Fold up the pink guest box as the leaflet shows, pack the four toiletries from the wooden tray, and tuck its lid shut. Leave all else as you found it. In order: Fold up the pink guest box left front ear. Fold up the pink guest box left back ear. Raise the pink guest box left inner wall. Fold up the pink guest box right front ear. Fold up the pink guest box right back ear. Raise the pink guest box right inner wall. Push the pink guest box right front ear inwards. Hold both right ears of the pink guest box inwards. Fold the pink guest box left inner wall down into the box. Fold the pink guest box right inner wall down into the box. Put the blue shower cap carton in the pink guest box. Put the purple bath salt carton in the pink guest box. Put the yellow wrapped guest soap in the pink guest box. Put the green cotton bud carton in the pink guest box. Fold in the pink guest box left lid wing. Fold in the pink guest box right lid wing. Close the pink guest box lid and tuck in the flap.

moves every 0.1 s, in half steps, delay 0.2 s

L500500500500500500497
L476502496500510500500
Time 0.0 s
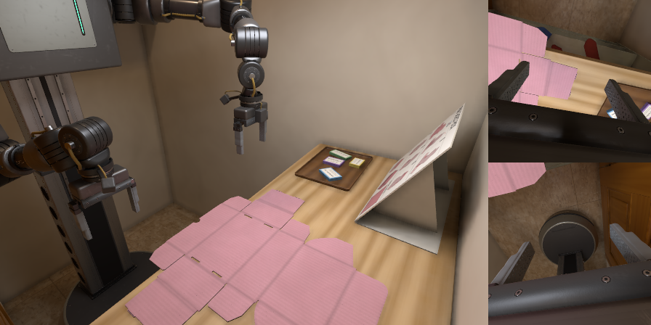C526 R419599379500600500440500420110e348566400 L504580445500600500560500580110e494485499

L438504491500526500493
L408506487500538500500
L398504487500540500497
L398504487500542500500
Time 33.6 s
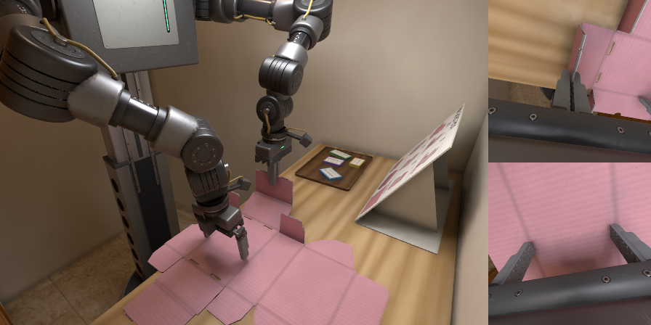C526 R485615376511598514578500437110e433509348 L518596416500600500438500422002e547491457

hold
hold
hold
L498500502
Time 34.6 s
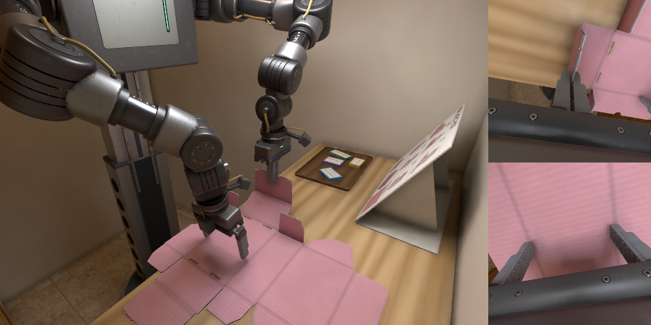C526 R486615376511598514578500437110e433509348 L518596416500600500438500422002e547491457

R488468506498470498500 L571500547500504500500e533482554
R486484510498466498493 L577500551500504500500
R484494508498462498500 L573500547
R484498506500458498496 L561500539500502500516
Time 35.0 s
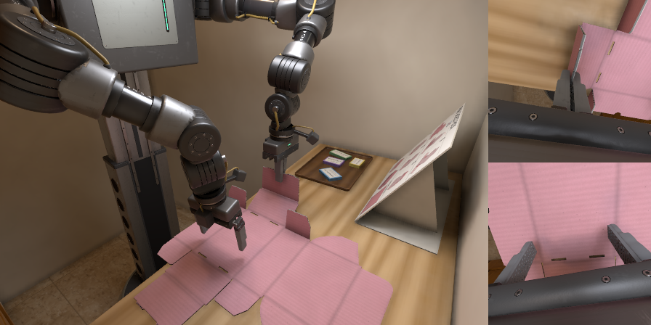C526 R484610377510598514587499450100e432504345 L528596423500600500436500424002e552489467

R482500504500458498500 L534500522
R482500504500460498496e512480502 L514498508502500498528
R482500506498460498500e510482502 L500486500
R484498506498458498496e508488502 L498470498500500500505
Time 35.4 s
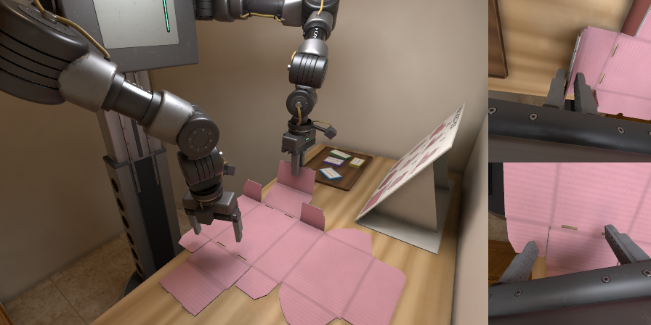C526 R480609379506598516598497480093e433501345 L538596429500600500434500425032e556487473

R482498508498460498500e496504498 L492450492498494502500
R482500508498460498496e496504498 L488438486498484502507
R482500508500460498500 L476446474498472504500
R484500506500458498497 L465466460498464506508
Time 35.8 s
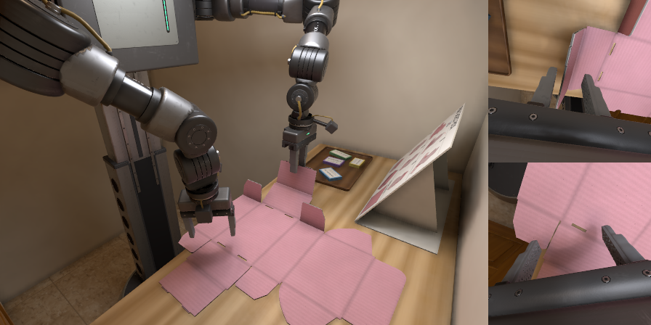C526 R477609380504599516600495505085e433500345 L537589428499600499436499423043e556482474

R484498504498458498500e498502500 L457486451498454508500
R482500506498460498496e498504500 L455500447498448510508
R482500506498460498500 L453504445496446510500
R484500506500458498496 L451506443496446510508
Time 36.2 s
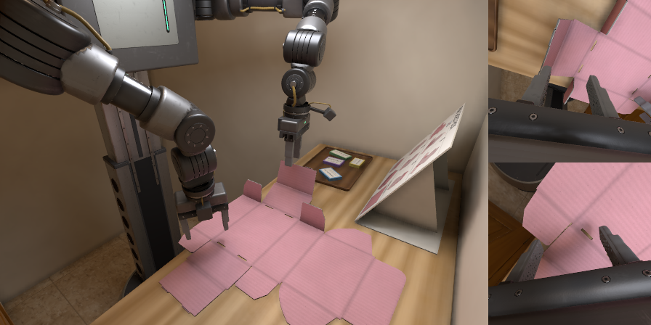C526 R473609381500599516593494537078e434500345 L529583419495600497464495407060e554482469

R484498506500460498500e498506500 L453506447496446508500
R484498506498460498496e494510498 L457510449496446508510
R482500506498460498500 L463520456496446508500
R484500506498462498500 L472532464498446508510
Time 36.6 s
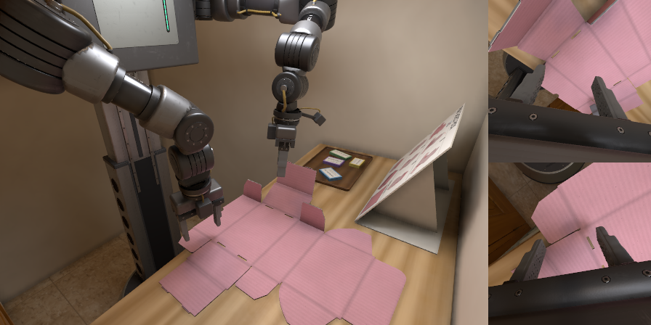C526 R470608383497599515580493559070e434500345 L520584409491599492498492400075e550488463

R490500502500476500500 L482546478502446508500e484542488
R496500502500490500500 L488554488504446508511e484546492
L494560494504444508500e484552496
L494562492504444508511
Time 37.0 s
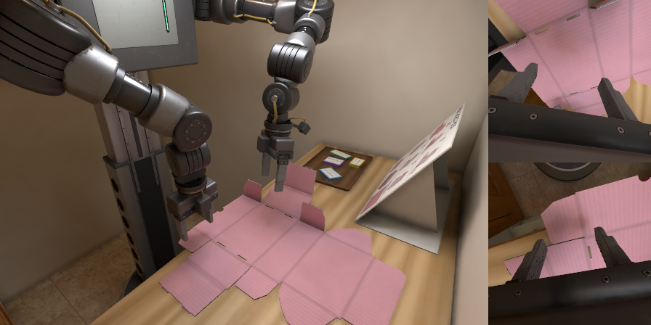C526 R468608383495599513565493575070e434499345 L515591403489599489535493407095e547496460

L494562492504446508500
L494558494504450506500
L496540498502466504500
hold
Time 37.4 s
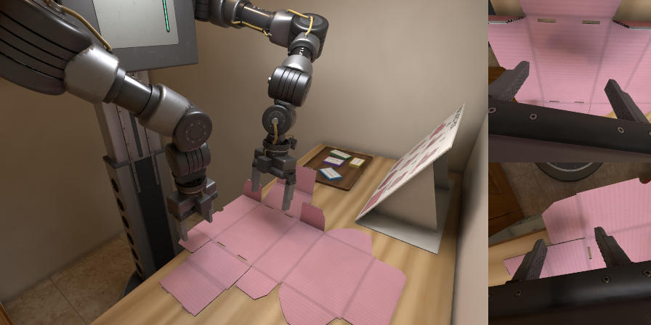C526 R468608384495599513565493575070e434499345 L514603401488599488568499427110e543508460

R500500500
hold
hold
hold
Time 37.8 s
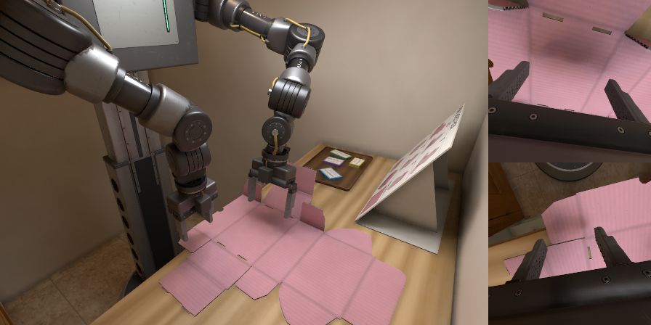C526 R468608383495599513565493575070e434499345 L513607401488598487576500435110e543509460

hold
L500498500
hold
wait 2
R492528498 L490532492
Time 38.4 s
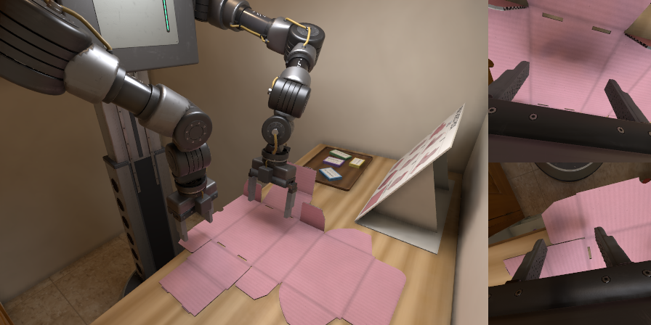C526 R468608383495599513565493575070e434499345 L514607401488598487576500434110e543509460

R486554496e480554504 L482562488
R488554496e480556506 L484562490
R496534498 L494538494
R506516504 L500522498
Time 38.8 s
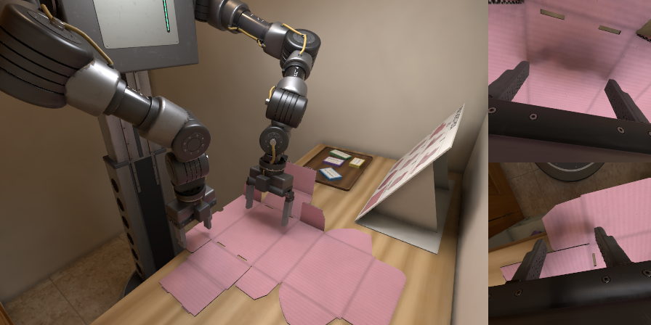C526 R466616383495599513566493575070e432507346 L511615400488598487575501434110e538515458

R508510510 L500520504
R512506510 L500520502
R512506508 L500526502
R510504506
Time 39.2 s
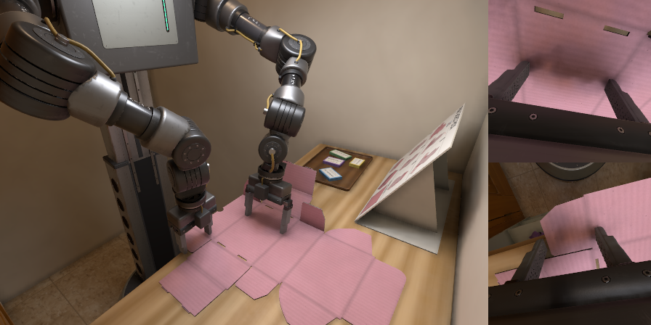C526 R466618384495599512566494575071e433509348 L511618399488598487576500434110e537517457

R508502504
R508496504
R508490504
R508484504
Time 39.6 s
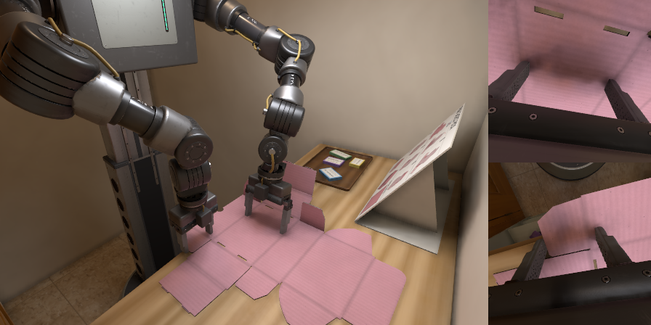C526 R467618384495599512566494575071e434509348 L511618399489599487576500434110e536517457

R510480506
R512478508
R512474510
R516472512
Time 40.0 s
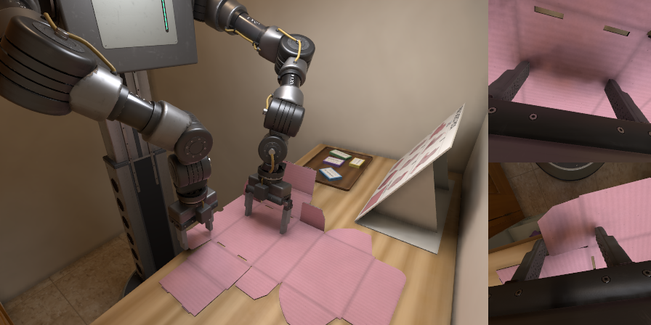C526 R467614384495599512566494575071e434506347 L511618399489599487575500434110e536517457

R518474516502500500496
R520476518
R524478522504500498486
R526482524
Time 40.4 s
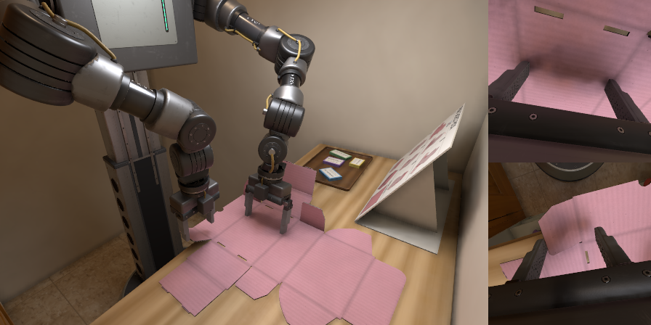C526 R469609386494599511566495575068e435503347 L511618399489599487575500434110e536517457

R530488532508498496485 L500526502
R532498532512498496500
R536508536516498494484
R532520532516498494500
